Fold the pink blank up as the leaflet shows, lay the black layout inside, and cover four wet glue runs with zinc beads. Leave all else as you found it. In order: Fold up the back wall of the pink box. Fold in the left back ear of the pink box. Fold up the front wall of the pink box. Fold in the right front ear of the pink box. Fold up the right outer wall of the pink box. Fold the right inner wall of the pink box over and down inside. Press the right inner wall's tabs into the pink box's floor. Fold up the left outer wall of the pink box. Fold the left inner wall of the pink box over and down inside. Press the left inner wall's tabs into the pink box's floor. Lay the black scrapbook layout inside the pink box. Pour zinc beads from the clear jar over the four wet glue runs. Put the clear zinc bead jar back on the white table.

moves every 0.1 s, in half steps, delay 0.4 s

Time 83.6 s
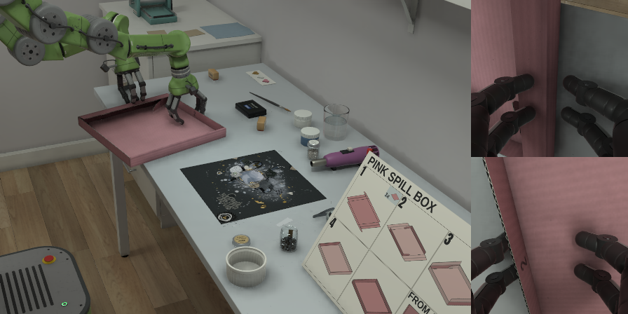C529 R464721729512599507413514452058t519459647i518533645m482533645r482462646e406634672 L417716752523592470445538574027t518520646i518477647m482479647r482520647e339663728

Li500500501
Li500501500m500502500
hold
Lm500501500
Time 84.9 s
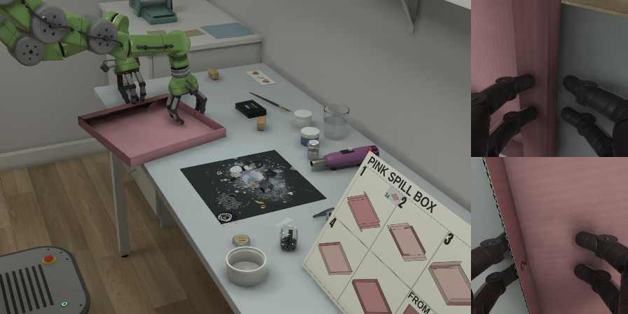C529 R464721729512599507413514452058t519459647i518533645m482533645r482462646e406634672 L417716752523592470445538574026t518520646i518478647m482481646r482520647e339663728

L494506504i500505498
Li500506498
Lm500501499
Lm500502499
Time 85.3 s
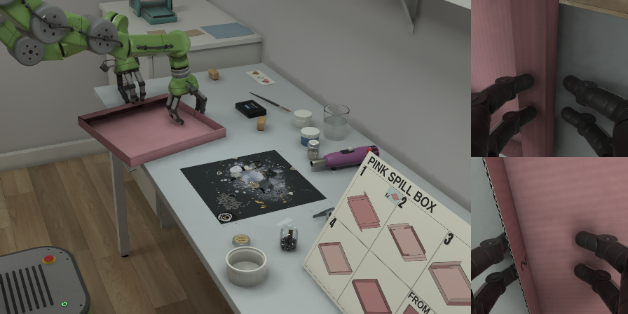C529 R464721729512599507413514452058t519459647i518533645m482533645r482462646e406634672 L416716753523592470445538574026t518520646i518478647m482479647r482520647e339663728

hold
Li500502500
Lm500502500
L499510497510500508500i500501501
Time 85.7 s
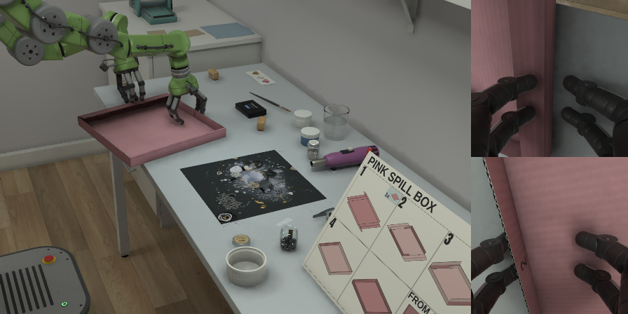C529 R464721729512599507413514452058t519459647i518533645m482533645r482462646e406634672 L416715754523592470445538574023t518520646i518481646m482478647r482520647e339663728

L502510494522500518500m500503500
L505510491527500521500i500501501
L506512489529500522500i500501501
L506514489527500519500i500500501
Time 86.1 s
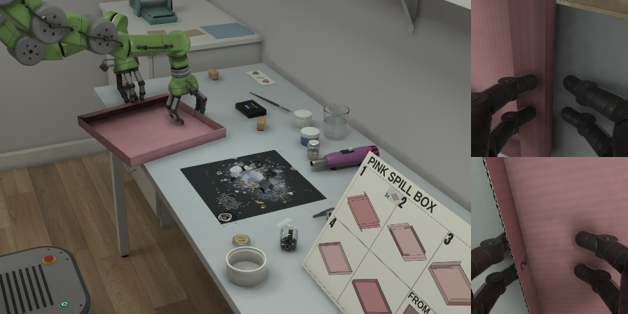C529 R464721729512599507413514452058t519459647i518533645m482533645r482462646e406634672 L416715754523593470445538574023t518520646i518481646m482479647r482520647e339663728

L503516490524500516500
L502520494518500514500i500498502m500499500
L499524497513500511500i500496503
L496526499510500508500m500498500
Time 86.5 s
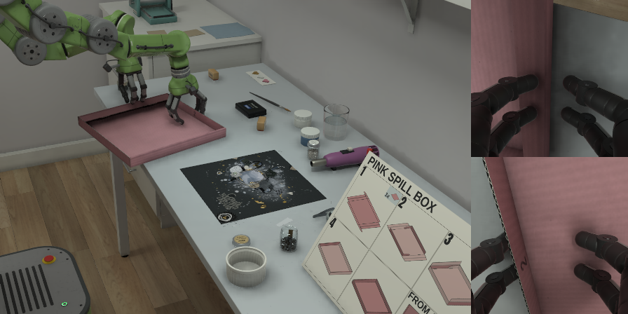C529 R464721729512599507413514452058t519459647i518533645m482533645r482462646e406634672 L417716752508599489441514580021t518520646i518483645m482481647r482520647e343662726

L496528501i500495503
L496524501
L495518503
Li500502500m500503500
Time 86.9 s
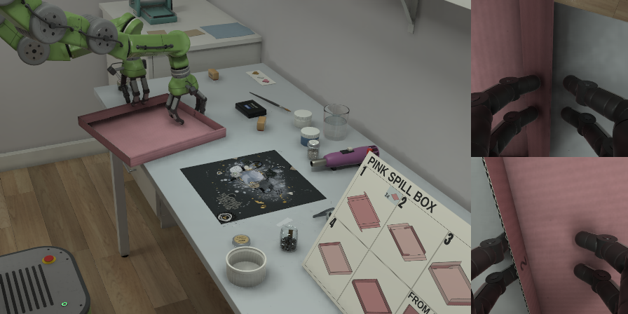C529 R464721729512599507413514452058t519459647i518533645m482533645r482462646e406634673 L418717751502600498440503580023t518520646i518481646m482480647r482520647e346661724

Rr500499500
Li500503500m500504500
Li500503499
Li500504499
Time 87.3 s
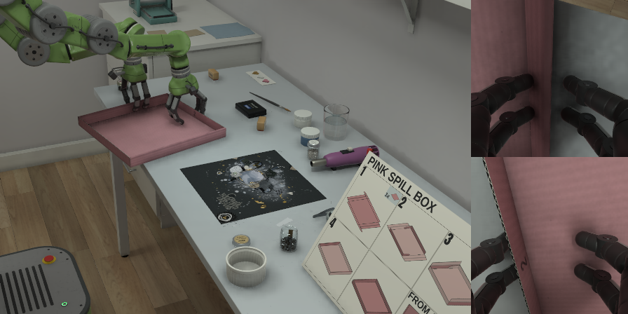C529 R464721729512599507413514452058t519459647i518533645m482533645r482462646e406634672 L418720751501600499440501580027t518520646i518477648m482477646r482520647e346662724

Lm500504500
L495508503i500504499
Li500505499
hold
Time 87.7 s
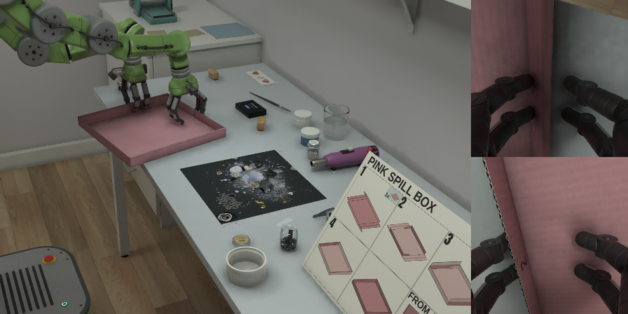C529 R464721729512599507413514452058t519459647i518533645m482533645r482461646e406634672 L418720751501600499440501580027t518520646i518477647m482479647r482520647e346662724

Li500505499
L498508499
L499508496t500499500i500504499m500502500r500498500
L500506494501500503500t500495500i500501499m500501500r500495500
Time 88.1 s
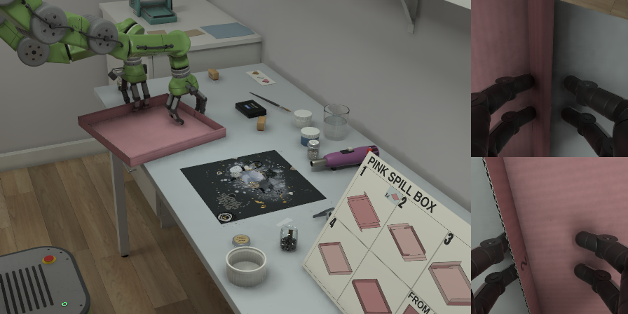C529 R464721729512599507413514452058t519459647i518533645m482533645r482461646e406634672 L418721751501600500440501580026t518520646i518478647m482479647r482520647e346662724

Lm500499500
L498506499t500495500i500499500r500495500
Lt500495500i500499501r500495500
Lt500495500i500499501r500495500
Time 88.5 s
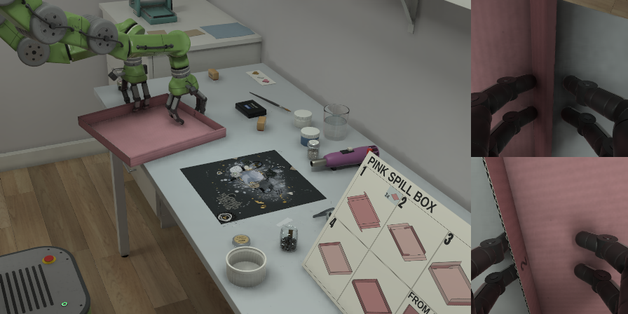C529 R464721729512599507413514452058t519459647i518533645m482533645r482461646e406634672 L419721750501600500440501580023t518520646i518480646m482481646r482520647e346662724

Lt500498500r500495500
Lt500495497i500509497m500509497r500491496
hold
hold
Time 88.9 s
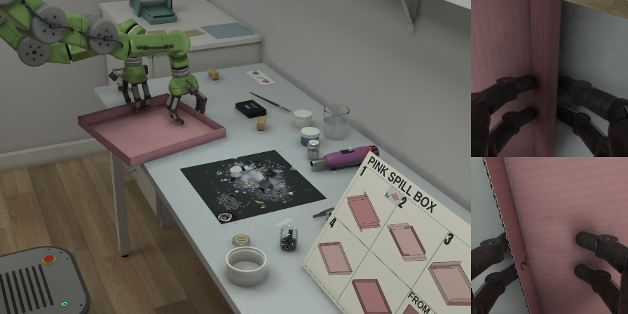C529 R464721729512599507413514452058t519459647i518533645m482533645r482461646e406634672 L419721750501600500440501580018t518514647i518479646m482479646r482514647e346661724

Lt500495499i500509498m500509498r500492497
Lt500494498i500510497m500510497r500491496
Lt500493498i500511497m500511497r500489496
Lt500493497i500511496m500512496r500488495
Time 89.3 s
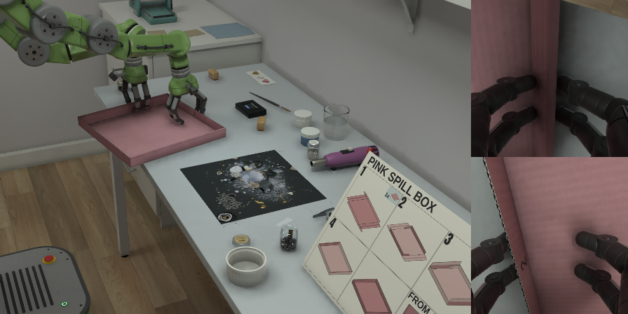C529 R464721729512599507413514452058t519459647i518533645m482533645r482461646e406634672 L419721750501600500440500580015t518512646i518481645m482481646r482512646e346662724

Lt500492497i500512496m500512496r500487495
Lt500492496i500513495m500513495r500487494
Lt500491496i500515495m500515495r500485494
Lt500490496i500516494m500516494r500484493
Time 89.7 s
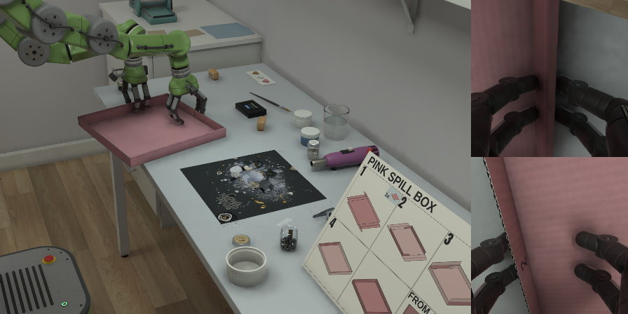C529 R464721729512599507413514452058t519459647i518533645m482534645r482461646e406634672 L419721750500600500440500580012t518511646i518483645m482483646r482511645e346662724

Lt500490495i500517493m500517493r500483492
Lt500489494i500518492m500518492r500482491
Lt500488494i500519492m500519492r500481491
Lt500487494i500520491m500520491r500480490
Li500521490m500521490r500479489
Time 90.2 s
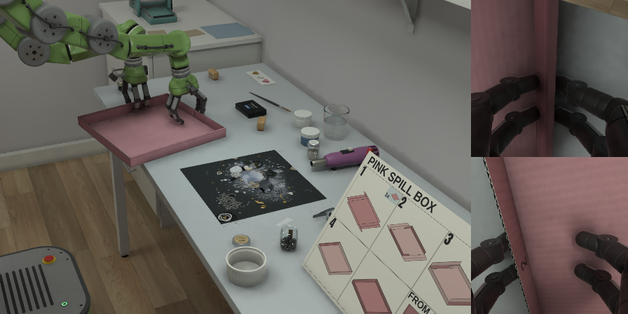C529 R464721729512599507413514452058t519459647i518533645m482534645r482461646e406634672 L419721750500600500440500580011t518510645i518483645m482484645r482510645e346662724

Lt500486493i500522490m500522490r500477488
Lt500485492i500523489m500523489
Lt500484492i500524489m500524489r500475487
Lt500483492i500524488m500524488r500474486
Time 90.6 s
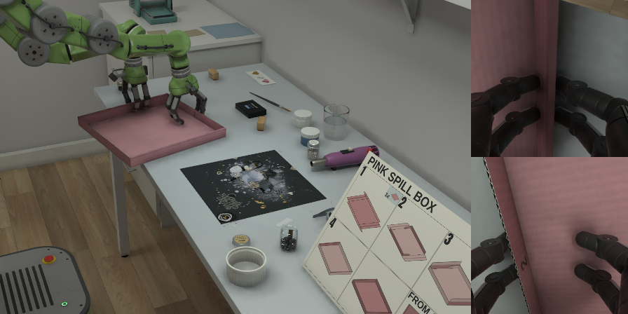C529 R464721729512599507413514452058t519459647i518533645m482534645r482461646e406634672 L419721750500600500440500580010t518510645i518484645m482484645r482510645e346662724

Lt500482491i500525487m500525487r500473485
Li500526486m500526486r500472484
Lt500481490i500527486m500527486
Lt500480489i500528485m500528485r500470482
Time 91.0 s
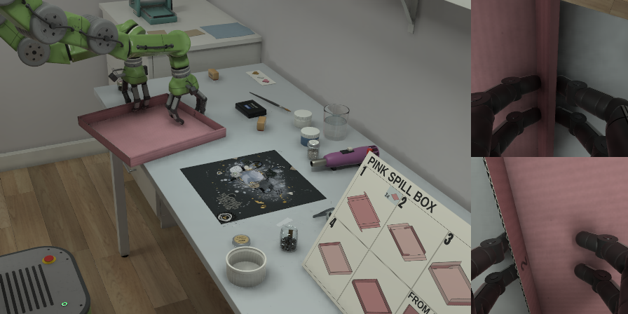C529 R464721729512599507413514452058t519459647i518533645m482534645r482461646e406634672 L418721751500600500440500580008t518510645i518485645m482485645r482510645e346662724

Li500529484m500529484
Lt500479488i500530483m500530483r500469480
Li500531482m500531482r500468479
Lt500478487i500532482m500532482r500467479
L501498496t500477487i500533481m500533481r500466478
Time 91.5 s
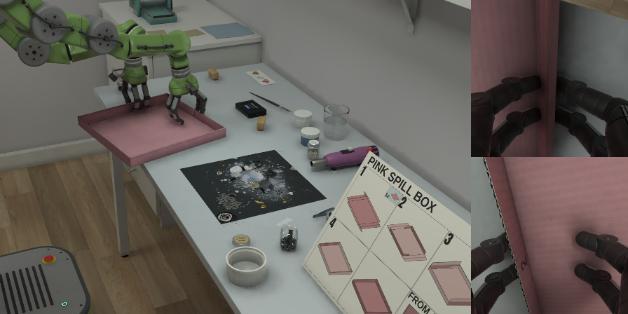C529 R464721729512599507413514452058t519459647i518533645m482534645r482461646e406634672 L418722751500600500440500580008t518509645i518485645m482485645r482510645e346662724

L501496496t500476486i500534480m500534480r500465477
L501494496i500534479m500534479r500464476
Rt500503499i500504501m500504501r500502500 Lt500475485i500534479m500534479
Rt500499500i500508502m500507502r500498501 L503492497
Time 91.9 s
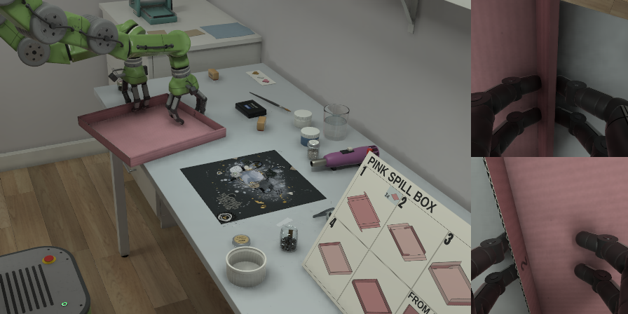C529 R464721729512599507413514452058t519459647i518533645m482534645r482461646e406634672 L418722751500600500440500580007t518509645i518486644m482486644r482509645e346662724

Rt500502500i500503501m500503501r500502500 Li500529481m500528482
Rm500503502
Rt500499500i500507502m500507502r500498500 L505488497
Rt500502500i500503502m500503502r500501500
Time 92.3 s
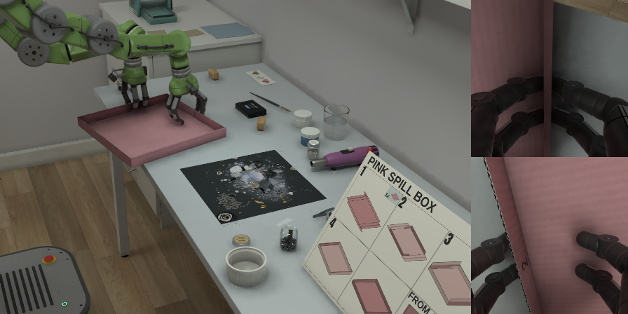C529 R464721729512599507414514452058t519460646i518534645m482534645r482462646e406634672 L418722750500600500440500580000t518506644i518490643m482491643r482506644e346662724

hold
Rt500499500i500507502m500506502r500498500
Rt500502500i500503502m500503502r500501500
L501500498500500500500
Rt500499500i500507502m500507502r500498500
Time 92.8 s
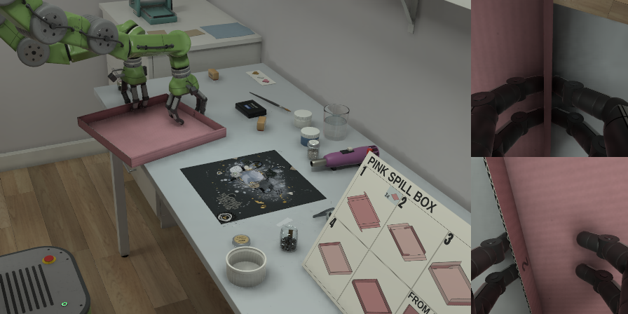C529 R464721729512599507414513452058t519460647i518534645m482535645r482461647e406634672 L418722750499600500440500580000t518506644i518490643m482491643r482506644e346662724

Rt500502500i500503502m500503502r500501500 L501498498
hold
Rr500502500 L500500500
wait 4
Lt500488493i500518491m500517491r500480489
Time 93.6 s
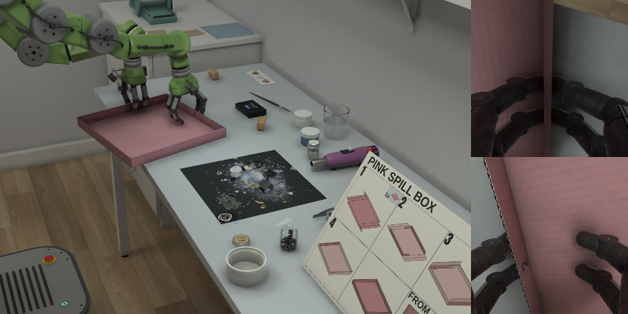C529 R464721729512599507413514452057t519460647i518533645m482534645r482463647e406634672 L418722750500600500440500580000t518506643i518490643m482490643r482506644e346662724

Lt500499499i500502499m500502499r500498499
Lt500501500i500499500m500499500r500501500
Lt500501500i500499500m500499500r500501500
Lt500502500i500499500m500499500r500501500
Lt500502500i500499500m500499500r500502500
Lt500511501i500492501m500492501r500511501
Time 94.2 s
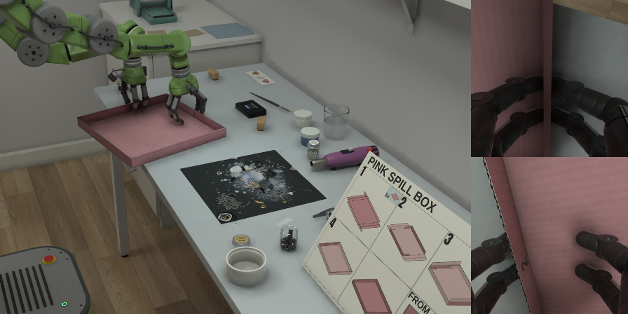C529 R464721729512599507414514452057t519460647i518533645m482534645r482463647e406634672 L418722750500600500440500580003t518507644i518488644m482489644r482508644e346662724

Lt500511502i500488502m500488502r500514501
Lt500510502i500490502m500490502r500511502
Li500494502m500494502
L503492499t500503501i500496502m500496502
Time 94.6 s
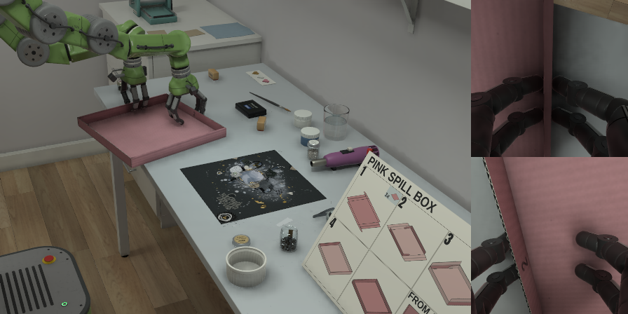C529 R464721729512599507414514452057t519460647i518533645m482534645r482463647e406634672 L417722750500600500440500580010t518511644i518485644m482486644r482511645e346662724

L505474497501500498500m500496502
L505462497i500500501m500499501
L503460499i500502500m500502500
L501472498
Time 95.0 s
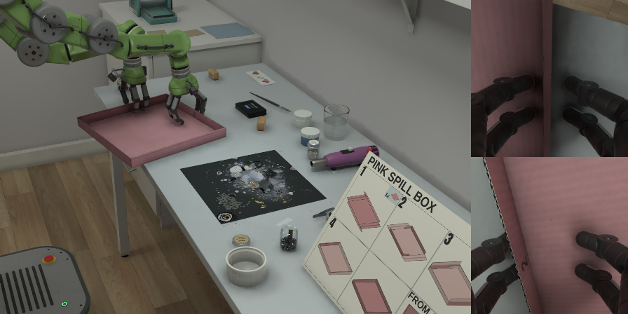C529 R464721729512599507414514452057t519460647i518533645m482534645r482463647e406634672 L418721750500600500440500580029t518521646i518476646m482477646r482522646e346662724

L500486500
hold
hold
Lt500495500i500506500m500506500r500495500
